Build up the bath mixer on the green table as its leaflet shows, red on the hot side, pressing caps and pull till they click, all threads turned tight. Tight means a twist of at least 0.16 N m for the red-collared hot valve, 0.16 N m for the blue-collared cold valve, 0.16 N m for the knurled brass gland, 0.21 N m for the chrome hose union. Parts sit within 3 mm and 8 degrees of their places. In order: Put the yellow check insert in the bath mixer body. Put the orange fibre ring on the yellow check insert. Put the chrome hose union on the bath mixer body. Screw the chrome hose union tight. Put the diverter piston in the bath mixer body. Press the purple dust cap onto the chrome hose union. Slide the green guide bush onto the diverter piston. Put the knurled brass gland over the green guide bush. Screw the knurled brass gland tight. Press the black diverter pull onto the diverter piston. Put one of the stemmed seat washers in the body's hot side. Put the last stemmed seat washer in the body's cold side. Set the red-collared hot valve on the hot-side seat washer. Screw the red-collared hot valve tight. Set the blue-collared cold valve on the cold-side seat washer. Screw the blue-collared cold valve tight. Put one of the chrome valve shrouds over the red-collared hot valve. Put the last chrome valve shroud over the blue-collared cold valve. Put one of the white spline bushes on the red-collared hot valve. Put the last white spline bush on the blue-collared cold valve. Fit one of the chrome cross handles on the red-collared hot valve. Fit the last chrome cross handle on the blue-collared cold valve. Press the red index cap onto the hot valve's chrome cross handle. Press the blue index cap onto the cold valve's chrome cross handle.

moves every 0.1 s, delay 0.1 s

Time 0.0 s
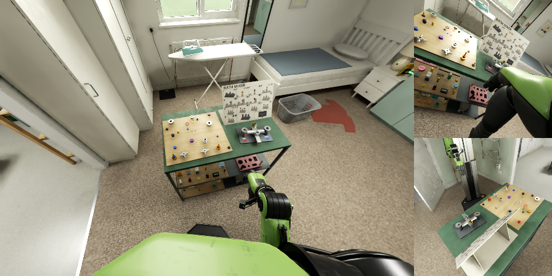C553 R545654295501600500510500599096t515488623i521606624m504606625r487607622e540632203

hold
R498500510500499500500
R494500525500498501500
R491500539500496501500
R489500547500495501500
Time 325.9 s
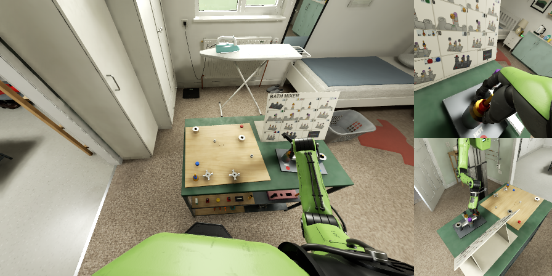C553 R615662345494599511589500546003t499534624i529559626m507544570r490542562e583622255

Rt512509500i495491497
Rt513509499
hold
Ri495491496
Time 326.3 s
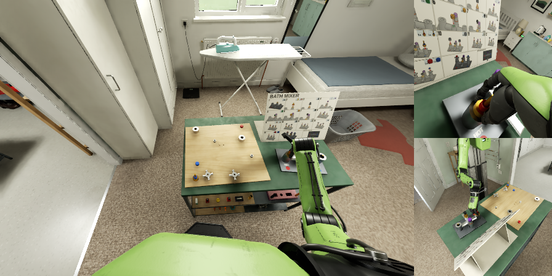C553 R615662345494599511589500546005t500532624i527560626m507544570r490542562e583622255

hold
Rt511511498
Rt506511498i498491497
Rt501504499i501498499
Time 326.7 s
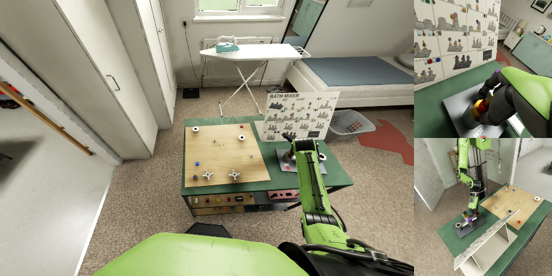C553 R615662345494599511589500546007t503531625i525562626m507544570r490542562e583622255

Rt497498500i504504500
Rt498497500i502505500
Rt502495500i497506500
Rt508494500i491505500
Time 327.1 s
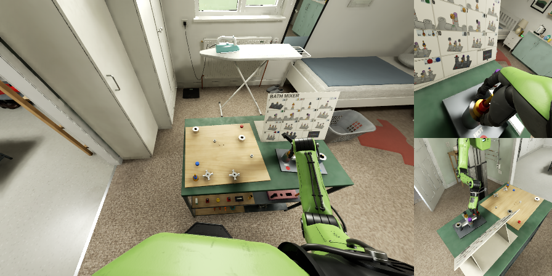C553 R615662345494599511589500546011t501529624i528566626m507544570r490542562e583622255

Rt512494500i488504500
Rt499500500i501500500
Rt501500500i499500500m500500502r500500501
Rt505499500i497501500m500500505r500499504
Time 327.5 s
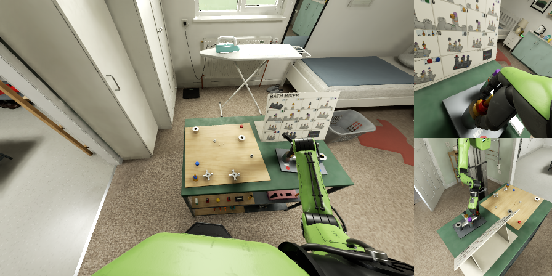C553 R615662345494599511589500546018t510524624i519571626m507544570r490542562e583622255

Rt506498500i494501500
Rt506507500i496497500r500499503
Rt502506500i498495500
Rt502506500i499495500
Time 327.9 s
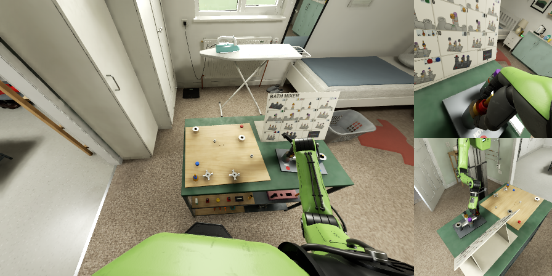C553 R615662345494599511589500546017t513525625i516570626m507544574r490541566e583622255

Rt501503499i500497499
Rt502507498i501492498m500500498r500500499
Rt501512497i501488497m500500497r500500497
Rt501513497i501487497
Rt502513497m500500497r500500497
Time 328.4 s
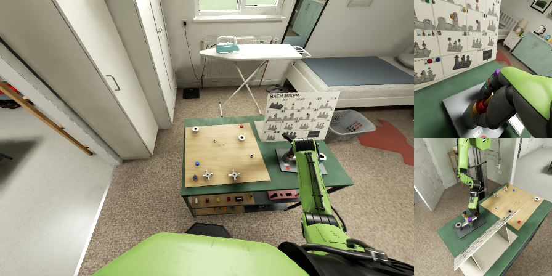C553 R615662345494599511589500546015t514527625i515569626m507544572r490540564e583622255

Rm500500497r500500497
Rm500500497
Rm500500497r500500497
Rt501505499i501495499m500500502r500500502
Rt500497500i500503500m500500504r500500503
